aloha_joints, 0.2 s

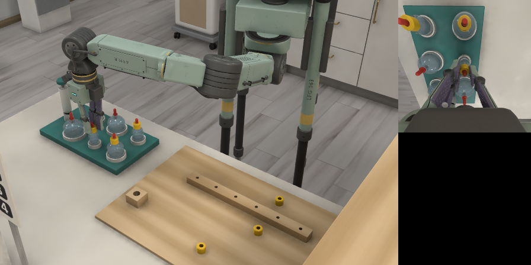R joints 4 110 86 89 70 94 16, 566 -419 93, 0 0 -100, 94 -34 0, 19. Torso joints 617. Camera 1576 190 883, -78 -23 -58, -28 96 0
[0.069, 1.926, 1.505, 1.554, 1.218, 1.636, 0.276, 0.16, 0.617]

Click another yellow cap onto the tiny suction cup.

[0.070, 1.930, 1.502, 1.549, 1.215, 1.641, 0.278, 0.00, 0.618]
